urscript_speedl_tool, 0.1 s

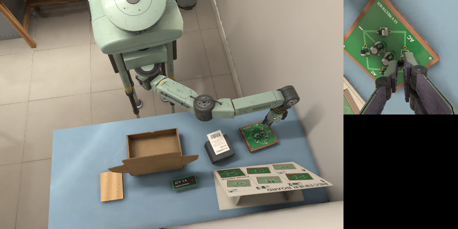R 465 1171 448, -8 99 -15, 44 17 88, 8. Base. Camera 1265, -2 92 40, 100 2 0

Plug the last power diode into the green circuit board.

speedl(in_tool([0.000, 0.014, 0.088, 0.12, 0.02, 0.00]), a=5)
rq_move(255)
set_base([0.000, 0.000, 0.00])
